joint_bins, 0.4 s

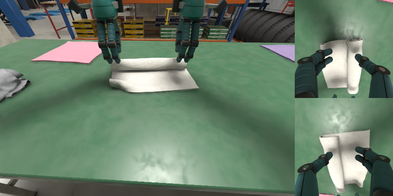R joints 107 38 -109 72 -65 63 46, 554 -105 900, 2 3 -100, -100 -2 -2, 56, tips 0 -37 146, 12 36 146, -12 36 146. L joints 100 40 -95 75 -78 70 52, 545 97 901, 2 -3 -100, 100 -1 2, 56, tips 0 37 145, 12 -36 147, -12 -36 147. Torso joints 479. Base. Head 0 43. Camera 191 0 1039, 73 0 -68, 0 -100 0

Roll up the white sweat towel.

139 146 114 176 119 108 153 96 128 126 129 128 129 129 128 128 129 134 142 120 175 119 116 161 59 128 122 127 128 133 127 128 133 127 128 128 128 128 128 128
